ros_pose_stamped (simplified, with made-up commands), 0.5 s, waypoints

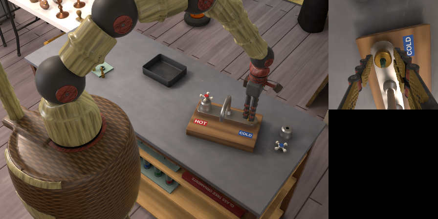R 615 -350 108, 0 0 -100, -100 -4 0, 43. Base. Camera -399 -636 1178, 57 40 -72, 54 -84 -4
pose: {position: {x: 0.6149, y: -0.3499, z: 0.1084}, orientation: {x: -0.721, y: 0.693, z: -0.002, w: 0.000}}
gripper: {position: 0.0430}
base: {forward: 0.0000, left: 0.0000, turn_left: 0.000}

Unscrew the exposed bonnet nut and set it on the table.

pose: {position: {x: 0.6152, y: -0.3495, z: 0.1082}, orientation: {x: -0.235, y: 0.972, z: 0.000, w: 0.003}}
